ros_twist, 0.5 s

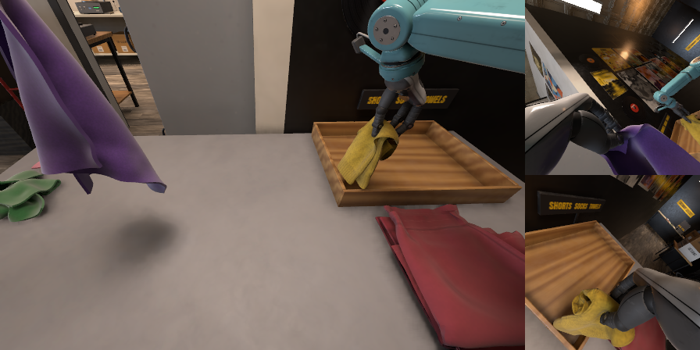R 602 -277 1033, -2 17 -99, 11 -98 -17, 11, tips 13 32 125, 21 58 126, 4 58 127. L 439 253 1300, 50 -57 -65, -43 48 -76, 2, tips 15 -37 124, 21 -54 127, 4 -54 126. Base. Head 0 43. Camera 188 0 1280, 73 0 -68, 0 -100 0

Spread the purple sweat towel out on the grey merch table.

right_twist: {linear: {x: 0.000, y: 0.000, z: 0.000}, angular: {x: 0.00, y: 0.00, z: 0.00}}
right_gripper: {position: 0.000}
right_thumb: {thumb_x: 0.000, thumb_y: 0.000, thumb_z: 0.000}
right_index: {index_x: 0.001, index_y: 0.002, index_z: 0.002}
right_middle: {middle_x: 0.000, middle_y: 0.000, middle_z: 0.000}
left_twist: {linear: {x: 0.000, y: 0.000, z: 0.000}, angular: {x: 0.00, y: 0.00, z: 0.00}}
left_gripper: {position: 0.000}
left_thumb: {thumb_x: 0.000, thumb_y: 0.000, thumb_z: 0.000}
left_index: {index_x: 0.000, index_y: 0.000, index_z: 0.000}
left_middle: {middle_x: 0.000, middle_y: 0.000, middle_z: 0.000}
cmd_vel: {linear: {x: 0.000, y: 0.000}, angular: {z: 0.000}}
head: {pan: 0.00, tilt: 0.00}
